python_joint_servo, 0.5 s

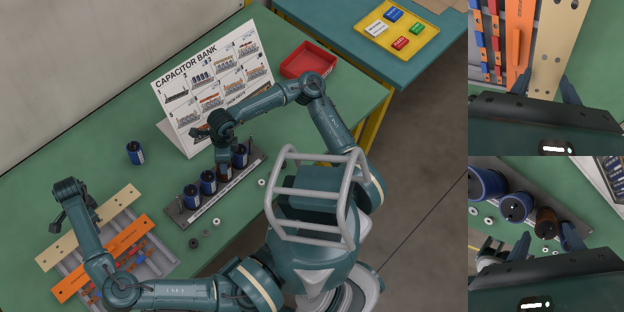R joints 110 19 -87 97 -70 97 -147, 400 -21 107, 0 -1 -100, 73 -68 0, 64. L joints 118 52 -111 70 -75 98 -74, 523 404 92, -2 1 -100, 100 1 -2, 55. Torso joints 244. Base. Camera -191 476 1394, 39 -35 -85, -69 -72 -1
right.servo_j([1.917, 0.326, -1.512, 1.697, -1.222, 1.701, -2.564])
right.gripper.move(0.064)
left.servo_j([2.054, 0.908, -1.937, 1.216, -1.313, 1.716, -1.292])
left.gripper.move(0.055)
torso.move(0.244)
base.move(0.000, 0.000, 0.000)

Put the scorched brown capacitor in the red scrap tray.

left.servo_j([1.919, 0.947, -1.952, 1.205, -1.363, 1.572, -1.344])
left.gripper.move(0.045)
